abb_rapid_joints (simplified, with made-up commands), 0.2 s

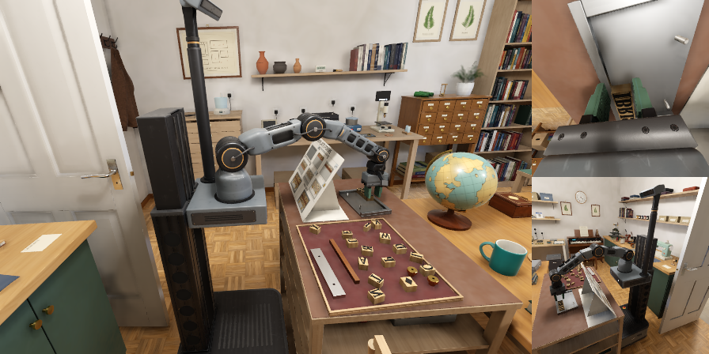R joints -10 69 51 0 59 94, 666 105 52, 1 -1 -100, -99 -11 -1, 37. Torso joints 578. Base. Camera 153 -907 574, 3 93 -38, 100 -5 -3
MoveAbsJ [-9.9,69.3,51.1,-0.4,59.4,93.9], v10, fine, tool0;
g_MoveTo 37.1;
Set_torso [577.6];
Set_base [0.0,0.0,0.0];

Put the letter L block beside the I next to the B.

MoveAbsJ [-8.0,66.7,54.3,-0.4,58.8,94.0], v150, fine, tool0;
g_MoveTo 40.1;
Set_base [-0.1,0.0,0.0];
